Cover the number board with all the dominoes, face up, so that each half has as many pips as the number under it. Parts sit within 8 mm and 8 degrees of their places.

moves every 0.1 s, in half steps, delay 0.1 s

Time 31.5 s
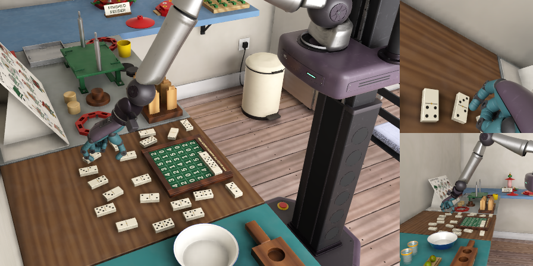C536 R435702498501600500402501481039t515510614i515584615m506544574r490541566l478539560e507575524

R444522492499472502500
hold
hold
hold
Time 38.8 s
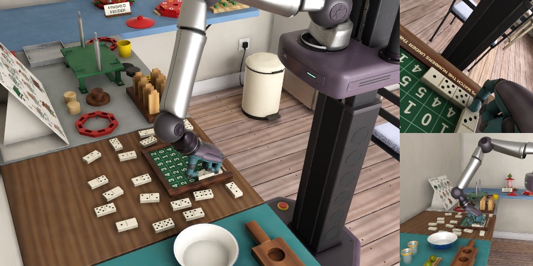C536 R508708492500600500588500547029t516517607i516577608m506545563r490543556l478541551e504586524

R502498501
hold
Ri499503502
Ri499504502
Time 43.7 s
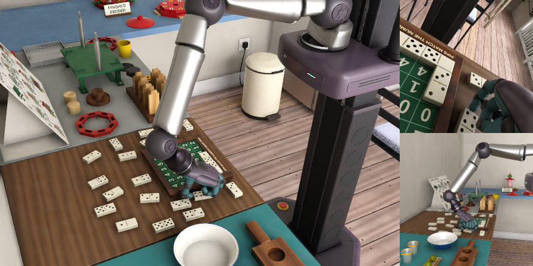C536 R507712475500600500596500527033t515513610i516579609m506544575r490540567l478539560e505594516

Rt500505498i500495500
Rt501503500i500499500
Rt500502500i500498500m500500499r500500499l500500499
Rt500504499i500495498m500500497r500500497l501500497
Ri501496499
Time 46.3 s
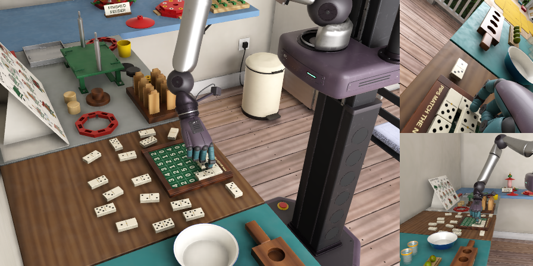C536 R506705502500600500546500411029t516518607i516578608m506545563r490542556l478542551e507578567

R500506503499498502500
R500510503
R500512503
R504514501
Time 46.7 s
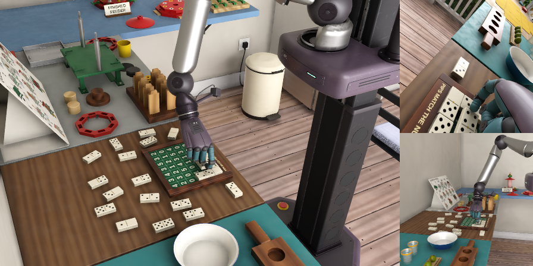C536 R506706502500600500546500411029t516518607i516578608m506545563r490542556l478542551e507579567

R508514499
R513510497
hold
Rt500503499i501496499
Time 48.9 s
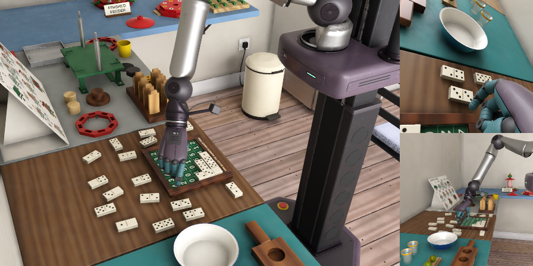C536 R489702481501600501487501401038t515511615i515583615m506544573r490540565l478540558e505579558

R410500392499592502500e490522390
R410500392499592502500l501500501e497522375
R410500392500592503500e506528362
R418506401500584503500
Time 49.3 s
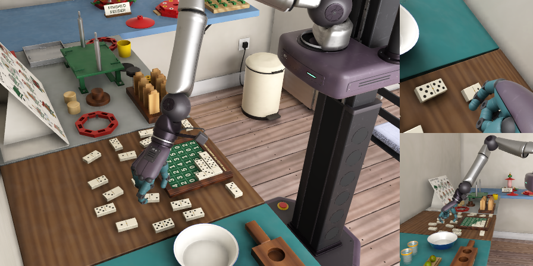C536 R473703462501600500438501422038t514510614i515583615m506544574r490540566l479540559e503582539

R431516414500572503500
R452522442500552503500
R474516468
hold
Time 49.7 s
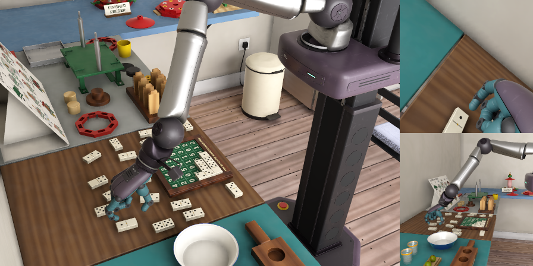C536 R461705446500600500410500456038t514511614i515584615m506544574r490540566l479540559e505589519

hold
R500498503500500500500
hold
hold
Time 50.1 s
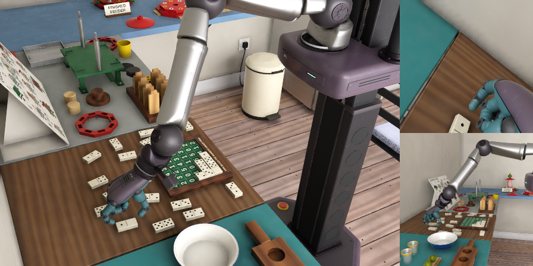C536 R460706445500600500408500461038t514511614i515584615m506544574r490540566l479540559e505590516

hold
R499510504499502502500
R496522505
R498532506
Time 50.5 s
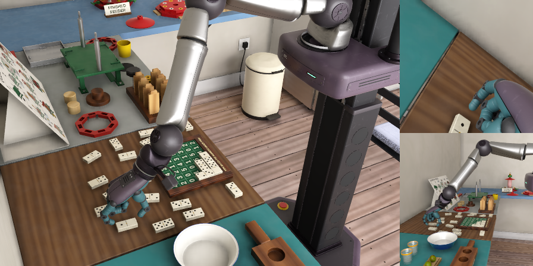C536 R459707445500600500408500461038t514511614i515584615m506544574r490540566l479540559e505591516

R499532504
R500522503
R500512503t501503495i501495493
Rt501505493
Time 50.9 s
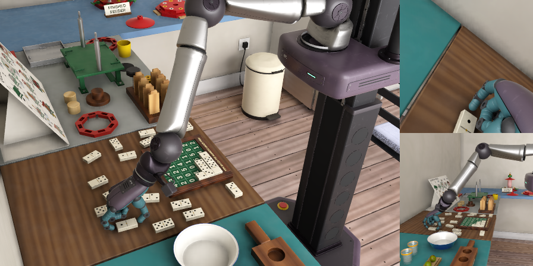C536 R459712445500600500408500461038t514511614i515583615m506544574r490540566l479540559e505595515

R500502503i501495494
Rt501504496i501496498
Rt501505498i500496500
Rt500501500i500499500
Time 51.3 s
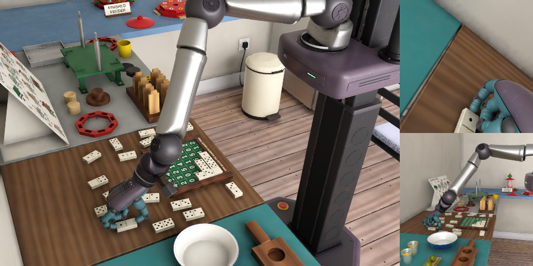C536 R459712445499600500408500461029t516516607i516577607m506544574r490540566l479540559e505596515

Rt500502500i500497499m500500499r500500499
Rt500503500i501496499m500500497r500500497l500500498
Rt500504499i501494499
Rt500505499m500500497r500500497l500500497
R502496501t500506499i501493499m500500497r500500497
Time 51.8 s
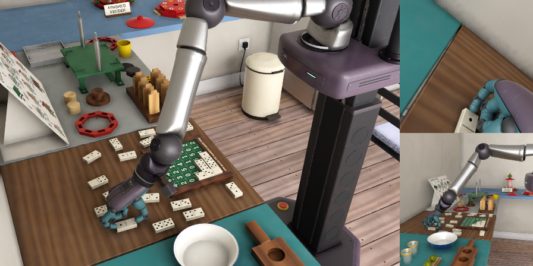C536 R459712445500600500408500461029t516517607i516577608m506544571r490540563l479540557e505596515

R502480501498500499500i501492498m500500497l501501498
R503458505498498499500t500507499m500500497r500500497l501501498
R516444524498480499500
R536444551500458500500t500507498m500500497r500501497l500500498e490436572
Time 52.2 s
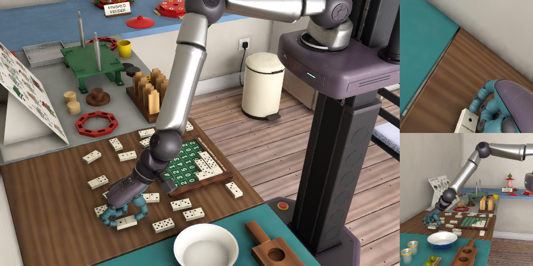C536 R459710445500600500408500461029t516517607i516577608m506544568r490540561l479540555e505593516

R560462584500430500500e485442612
R580480608500412500500m500500497r500501498l500500498e485458646
R594494622498398499500e492474654
R598498626500392497500
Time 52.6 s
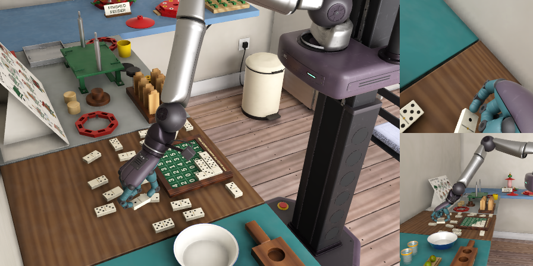C536 R469702459499600500431500428028t516517607i516577608m506544564r490541558l479541552e503583532

R598500626500390497500m500501499r500501499l500501499
R598500626501390498500e515482601
R597500627498392499500e518480582
R592500623498394499500e515482557
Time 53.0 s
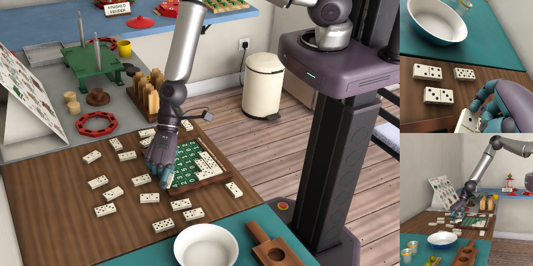C536 R485702480500600500488500401029t516517607i516577608m506545563r490542557l478541551e504580555

R582510607498408499500
R566520586501426498500
R542518553501454498500
hold
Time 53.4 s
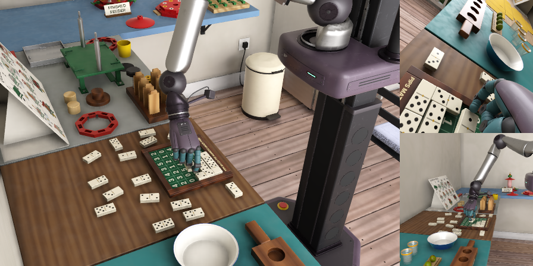C536 R498704498500600499538500408029t516517607i516577608m506545563r490542557l478542551e506578564

hold
hold
hold
hold
R503508500500496500500
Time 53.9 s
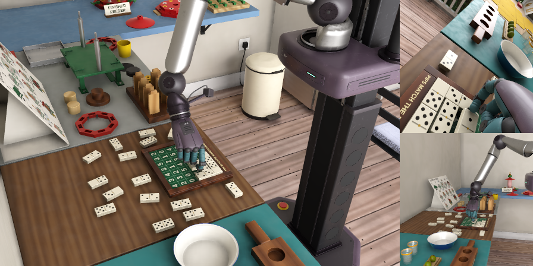C536 R500705500500600500544500410029t516517607i516577608m506545563r490542557l478542551e506579564

R505516497
R511520496500496500500
R514518496
hold
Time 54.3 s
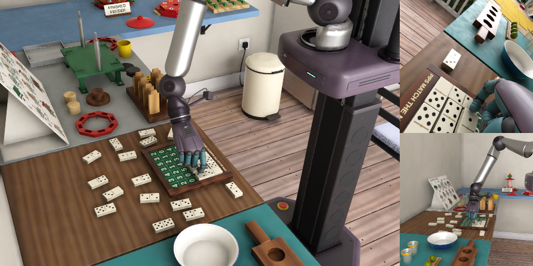C536 R501707499500600500546500411029t516517607i516577608m506545563r490542557l478542551e505581564

Rt499505499i501494498r500501499
Rt499502500i500498500r500501500
R502498501t500499500i500501500r500499500
Rt500497501i499504502r500499500
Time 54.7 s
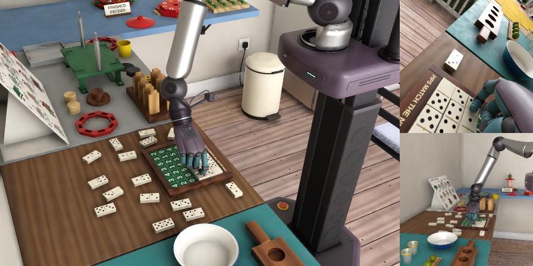C536 R501708499500600500546500411029t516517608i516577608m506545563r490543556l478542551e505582564

Rt500497502i499504503
hold
hold
R501500498i500503501
R501498498
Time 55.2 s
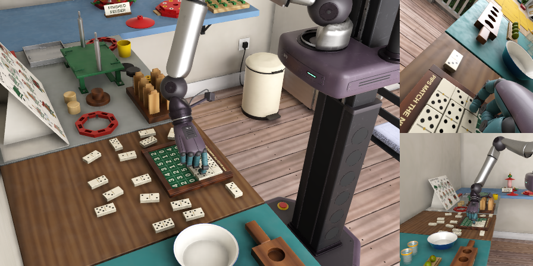C536 R501708499500600500546499411033t516514610i516578609m506545563r490542556l478542551e505582564

R501488498i500504502
R498478499502500501500
R478476492i500501500m500500501r500500501l500500501
R449480483502498501500t500505497i500493497m500499511r500498510l501497508
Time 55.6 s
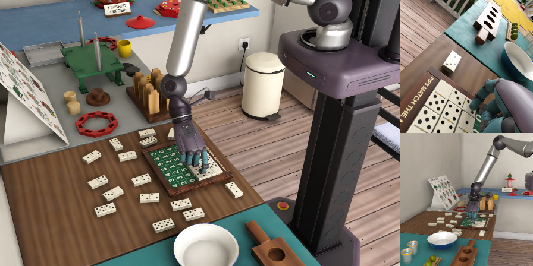C536 R501706499500600500546500411035t516513610i516582611m506545563r490542556l478542551e506580564

R409488472t500506499i499498500
R382494464500496500500t500503499i500496499m500500507r500499506l501499505
R364498460t501508498i501492498m500500503r499500502l500500502
R364502460t500499499i500499499m500500501
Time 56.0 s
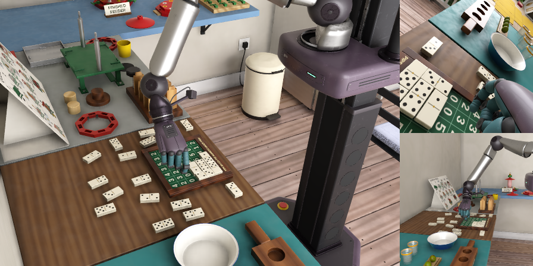C536 R486704494500600500547500412027t516518608i516577610m506544573r490540565l479539559e504581558

R380512466499498502500t500502499i500497498m500500499r500501499l500500499
R408522473t501502499i501496499m500500501r500501500l500500501
R443520484m500500501
Rm500500501r500500501l500500501
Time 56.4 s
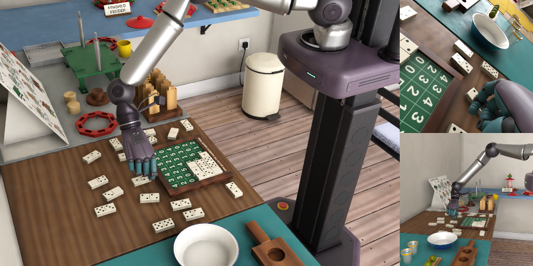C536 R466706488500600500548500412020t517522606i517571608m506543574r490541565l479539559e501592548

R493502499502500501500t500499500i500499500
Rt500502500i500497499m500500499r500500499l500500499
Rt500499500i500499500r500499500
R502500501t500502499i500497499m500500499r500500499
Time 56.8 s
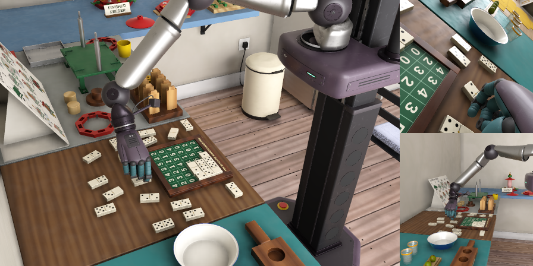C536 R464707488500600501548500412017t517524606i517568607m506543574r490540565l478539559e501596546

R502512501t500501500i500501500m500500501r500500501l501500500
R500522503m500500501
R499528502i500502501
R502524501
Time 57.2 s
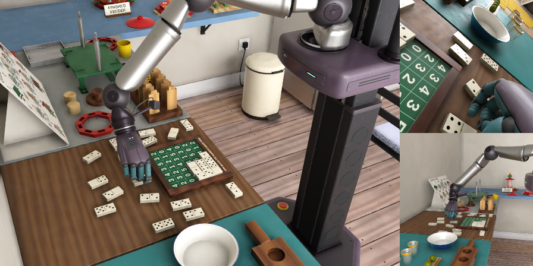C536 R463710488500600501548501412016t517525606i517568607m506543574r490540566l479539559e501597546

R502514501
R502506501t500505500i500495500
R502500501
Ri500495500
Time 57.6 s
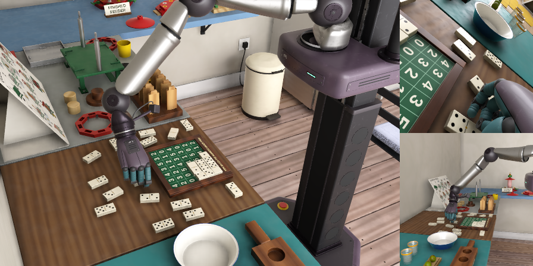C536 R463712488500600501548501412013t517527606i517567608m506543574r490540566l479539559e500600545

R504498501t501502500i501495500
Rt500498499i500498499
Rt501501499i501497498m500500498r500500498l500500499
Rt501505498i501495497m500500497r500500497l500500497
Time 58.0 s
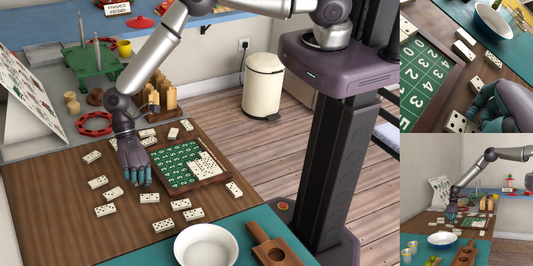C536 R464712488500600501548501412011t517527606i518563608m506543574r490540566l479539559e500600545

Rm500500497l501500497
R502496501t500506498i501493498m500500497r500500497
R502478501497500500500m500500497r500500497l501501497
R505458504497502500500t500506497m500500497
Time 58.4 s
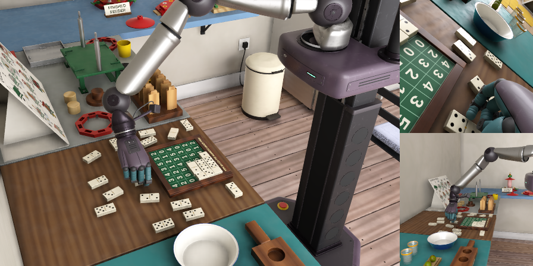C536 R464712488500600501548501412011t518528607i518564608m506543571r490540563l479539556e500600545

R516442516497518500500m500500497r500500497l500500498
R534444531498540499500m500500497r500500497l500500498e515412557
R557462553498568499500e525406589
R576480568500588500500m500500497r500501498l500501498e536420616
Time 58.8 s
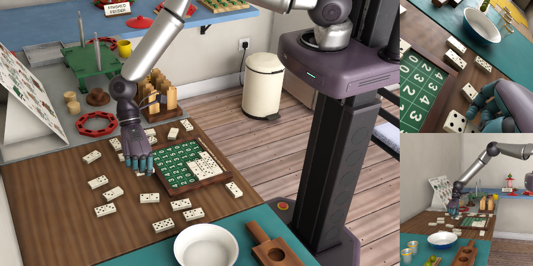C536 R467704491500600499536499407010t518529607i518564609m506544567r490540559l479540553e501591551

R587494577501602498500e546448639
R591498578501606498500e556480655
R591500578498606499500i501493496m500501498r499501499l500501499e567518667
R591500578500604500500e583560678
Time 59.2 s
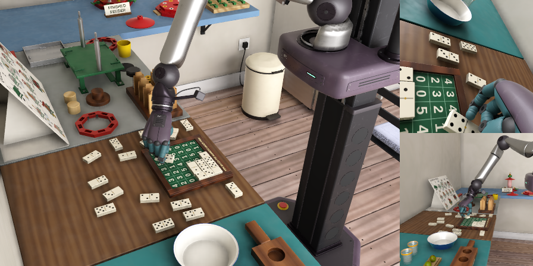C536 R481703504500600500478500403010t518529607i518564609m506544564r490541558l479540552e509580573

R590500580500604500500e602598678
R590502580501602498500m500501500r500501499l500501500
R576508568501590498500
R559516551502572501500
